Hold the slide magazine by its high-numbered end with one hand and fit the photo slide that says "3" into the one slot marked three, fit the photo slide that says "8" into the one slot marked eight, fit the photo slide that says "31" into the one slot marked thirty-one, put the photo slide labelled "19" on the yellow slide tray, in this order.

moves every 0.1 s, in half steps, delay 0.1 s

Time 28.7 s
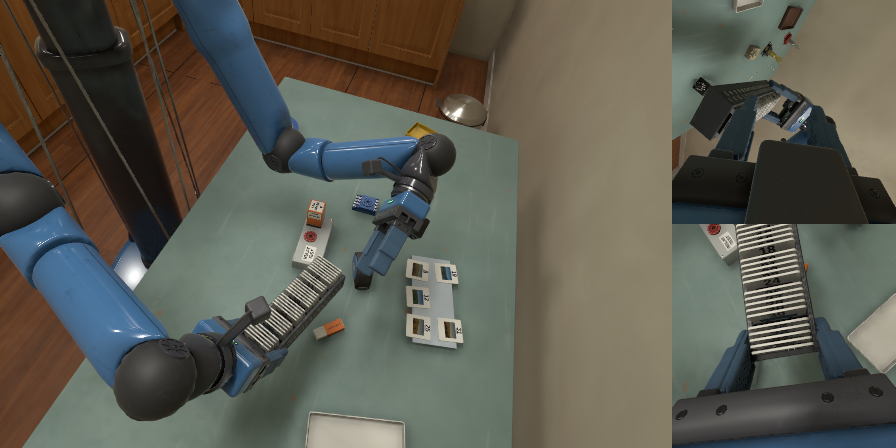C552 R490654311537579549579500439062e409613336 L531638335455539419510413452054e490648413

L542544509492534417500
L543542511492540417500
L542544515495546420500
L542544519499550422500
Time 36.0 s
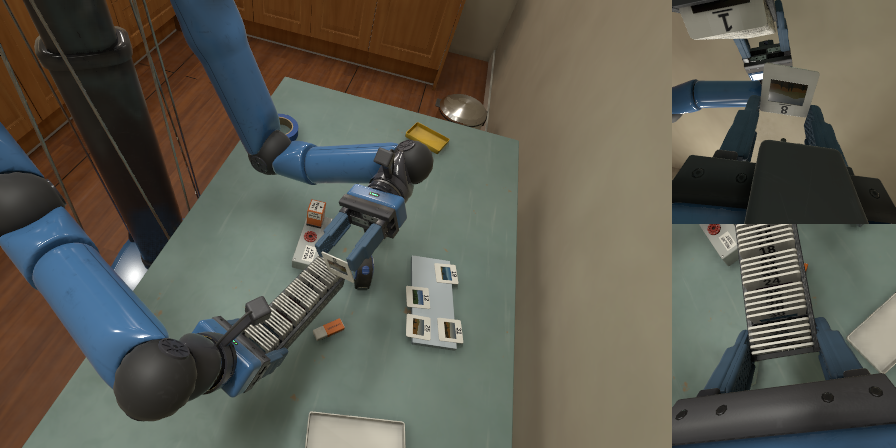C552 R490654311537579549579500439062e409613336 L513625334443508418578474443049e481652415

L485534508508504530500
L492536503505502513500
L497526501
L499514502
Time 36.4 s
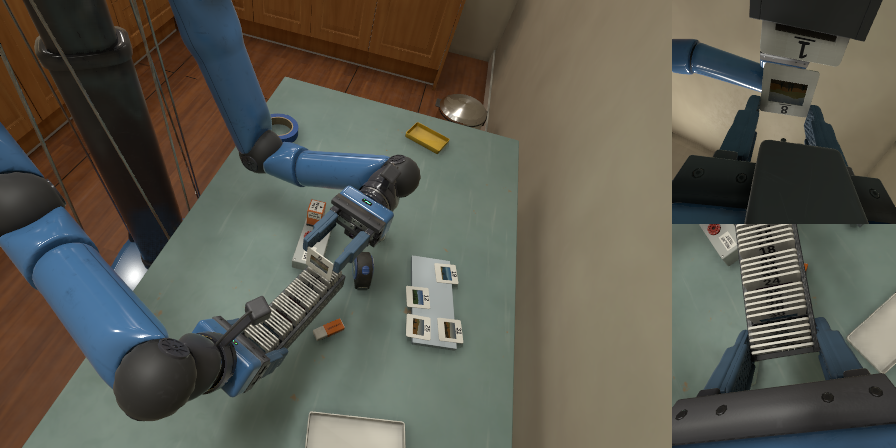C552 R490654311537579549579500439062e409613336 L509630336440499420580500440049e476654418

L499504502
hold
hold
hold
L500506500498500499500
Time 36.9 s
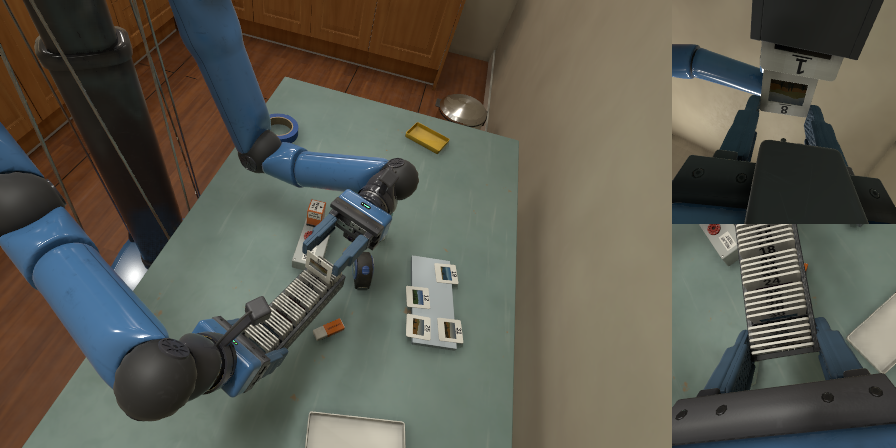C552 R490654311537579549579500439062e409613336 L509632336440499420580500440049e476654418

L499514502
L499518502498500499500
L499520502
L500520500
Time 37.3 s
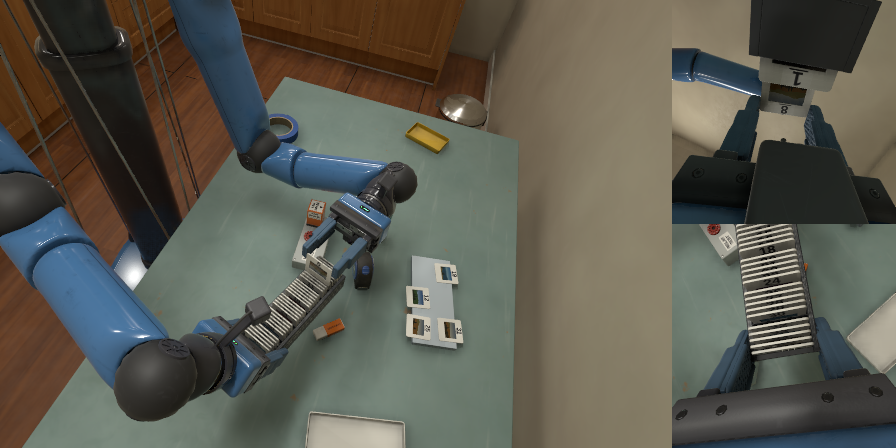C552 R490654311537579549579500439062e409613336 L509634336440499420580499440049e475654418

L500516500
L498516499
L497518501
L499518502
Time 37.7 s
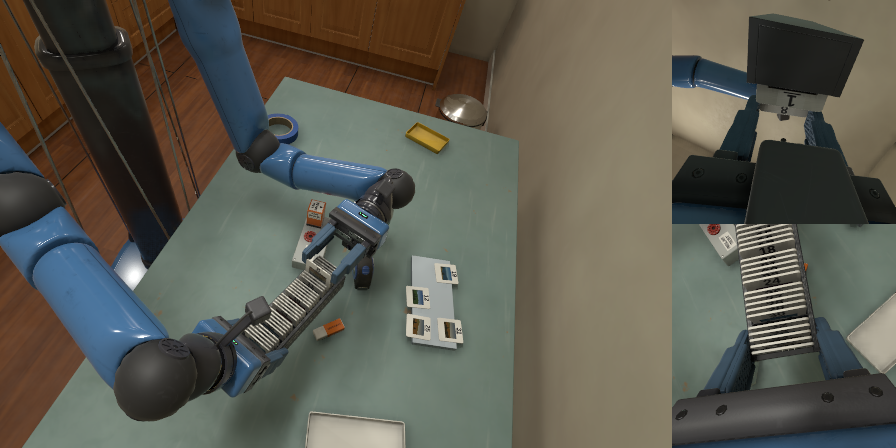C552 R490654311537579549579500439062e409613336 L509639336440499420580499440049e474654419

L500514500
L500508500
hold
hold
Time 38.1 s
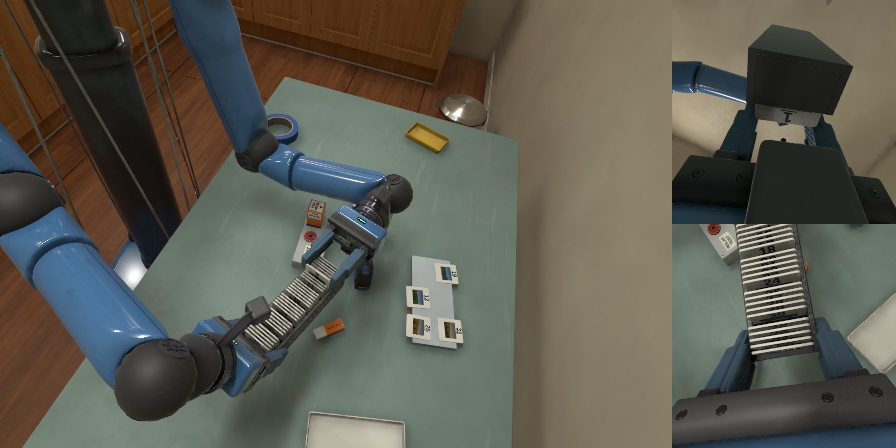C552 R490654311537579549579500439062e409613336 L509642336440499420580499440049e474655419

hold
L500498500500500500510
L500498500500500500509
hold
hold
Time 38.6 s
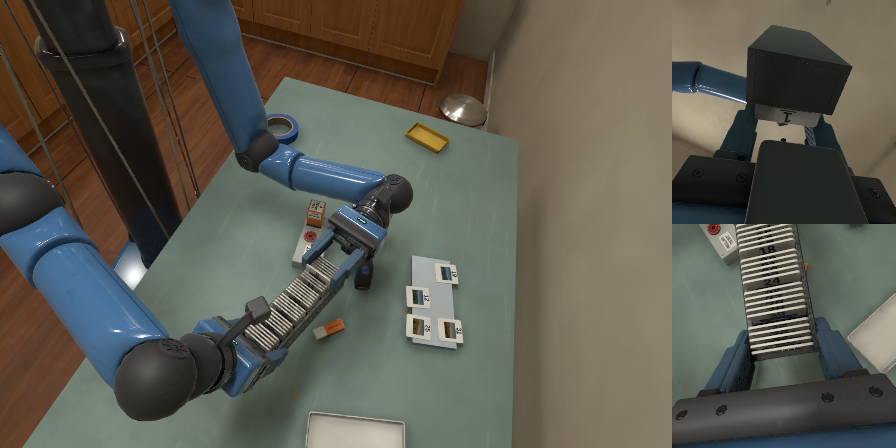C552 R490654311537579549579500439062e409613336 L509642336440499420580499440049e474655419

hold
hold
hold
hold
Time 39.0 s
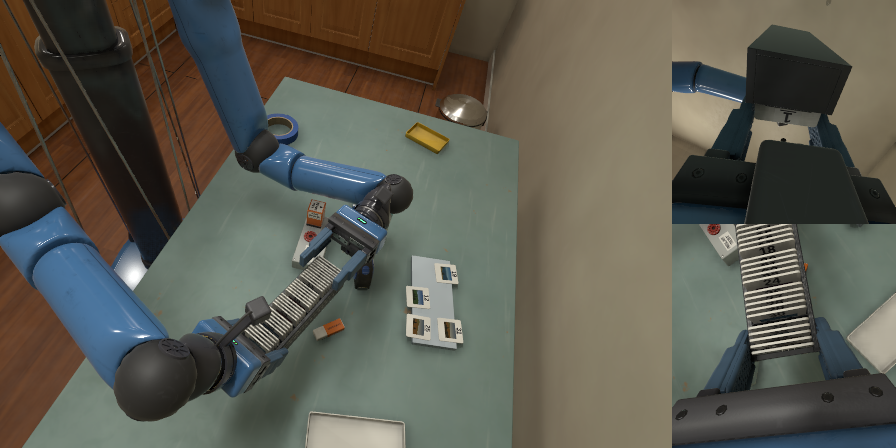C552 R490654311537579549579500439062e409613336 L509642336440499420580499440058e474655419

L499486502500500500497
L500470500499500497500
L509454495496498489500
L521450488492496479500
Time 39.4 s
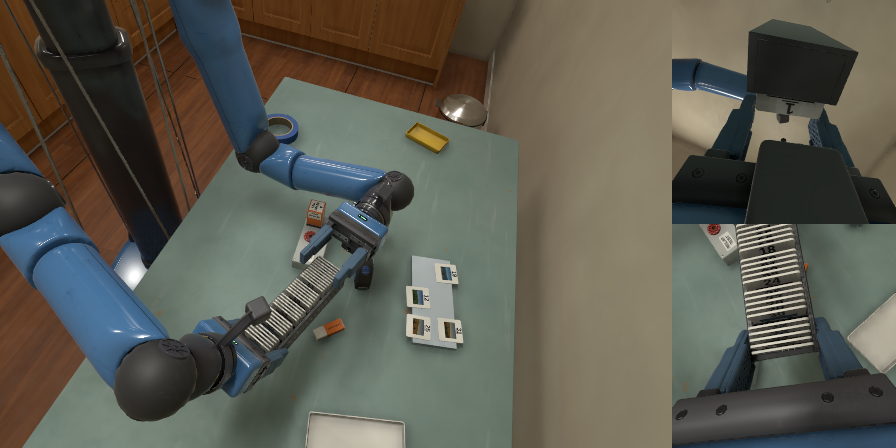C552 R490654311537579549579500439062e409613336 L509639336440499420580498440058e475654419

L545474475489492457500
L567502465485490433500
L579522464483492419500
L582534466483496413500
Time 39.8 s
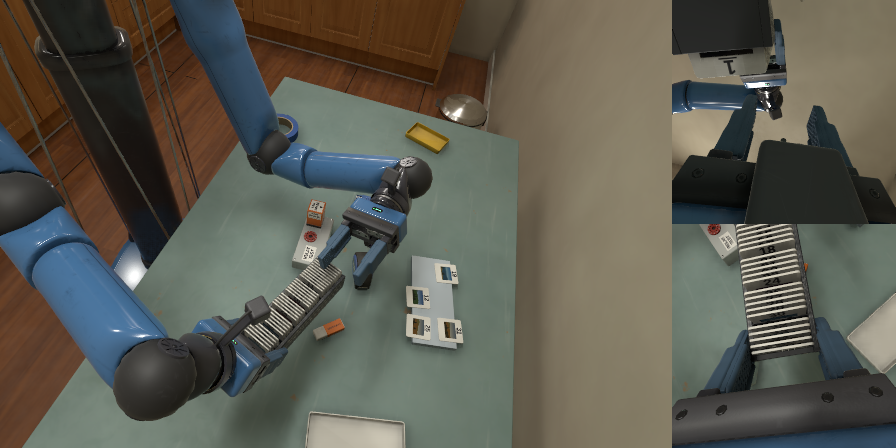C552 R490653311537579549579500439062e409613336 L519633331446511417578468446055e483651415

L582540472489504411500
L580544480491510410500
L579548486495514412500
L579552493499520413500
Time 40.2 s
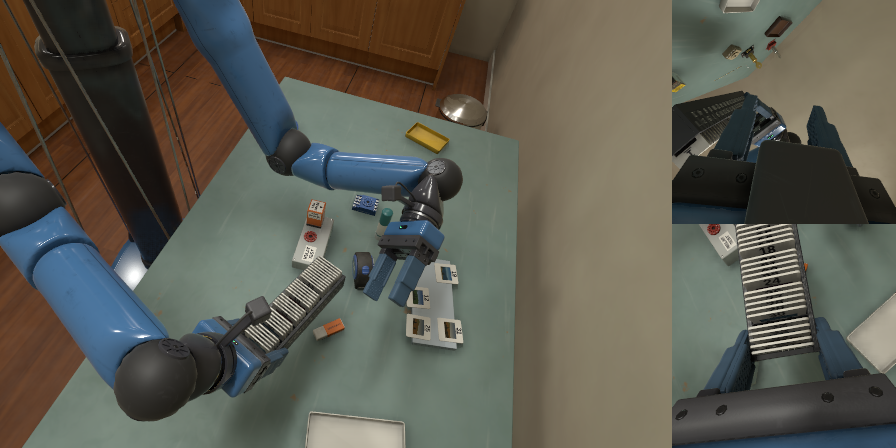C552 R490654311537579549579500439062e409613336 L537642324459534415538422450055e493645409

L575554500502528415500
L573558505504532416500
L570560511508538417500
L568562514510544421500
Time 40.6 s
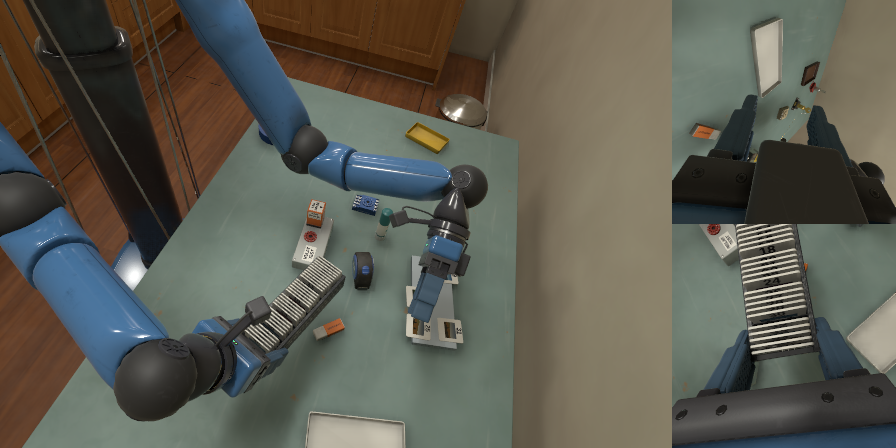C552 R490654311537579549579500439062e409613336 L554653324472556422473418450055e501638405

L566562520513548424500
L563562525516552428500
L560562528519556432500
L558560532521558437500
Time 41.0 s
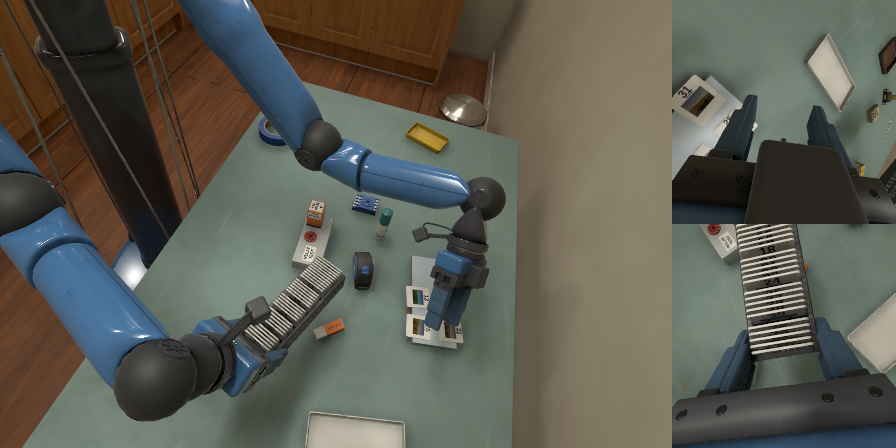C552 R490654311537579549579500439062e409613336 L568667328484575436418454465055e507632402

L550556530521554446500
L540550528519548456500
L524540520513532473500
L511526510506514487500
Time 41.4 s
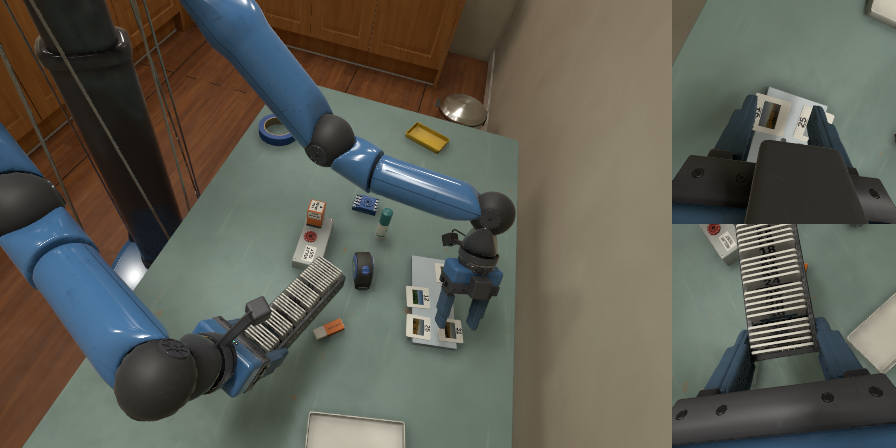C552 R490654311537579549579500439062e409613336 L579679334495588452400494501055e512626399

L503512504
hold
hold
L497514501
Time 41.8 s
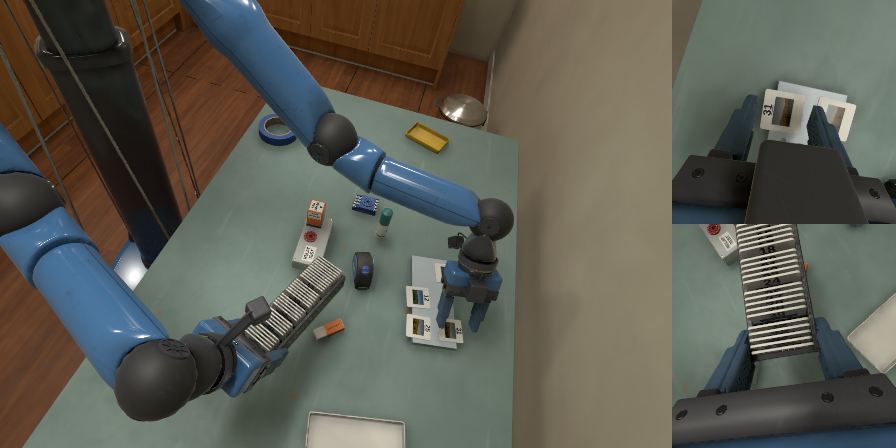C552 R490654311537579549579500439062e409613336 L581683335497589455400500507055e512625399

L496528503
L496528503
L497522501
L500512500
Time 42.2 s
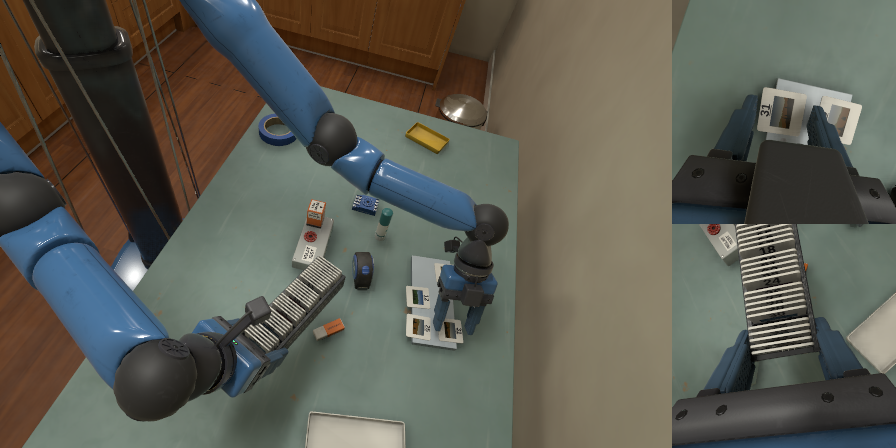C552 R490654311537579549579500439062e409613336 L580687335497589455400500507055e512625399

hold
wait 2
L499500502500500500494
hold
hold
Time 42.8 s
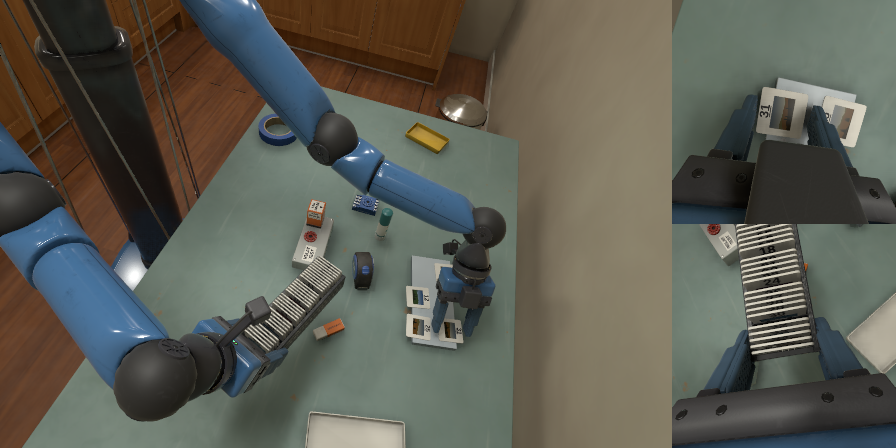C552 R490654311537579549579500439062e409613336 L581689335497589455400500507055e512625398

hold
L500500500501500498494
L500500500500500500494
hold
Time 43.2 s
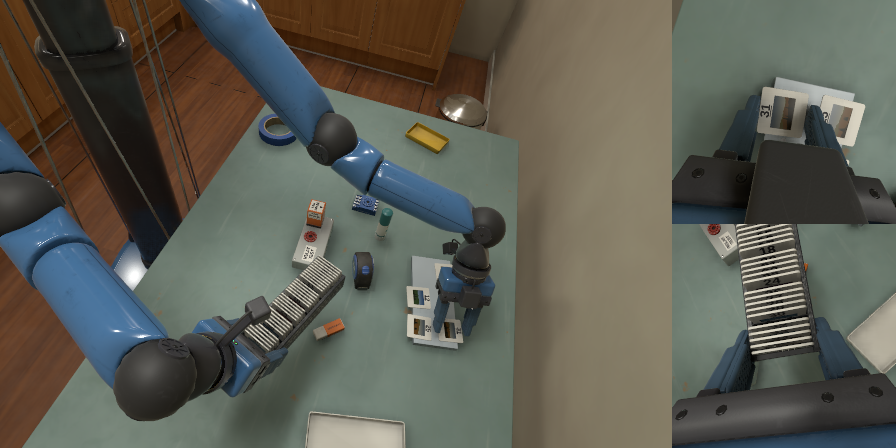C552 R490654311537579549579500439062e409613336 L580689335497589455400500507049e512625399

L500500500500500500494
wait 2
L498490504502496501500
L499478513504486500500
L499468530506464501500
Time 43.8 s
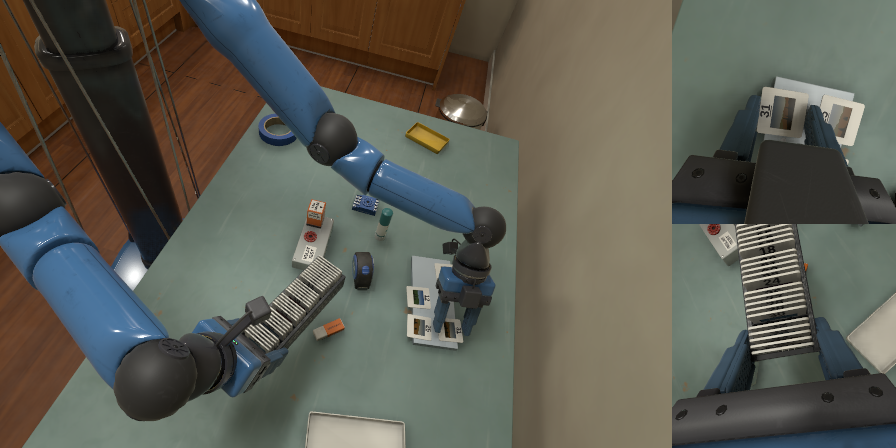C552 R490654311537579549579500439062e409613336 L580688335497589455400499505049e512626399

L497464549507442503500
L493470567506426501500
L490478579505414498500
L484490585503408499500
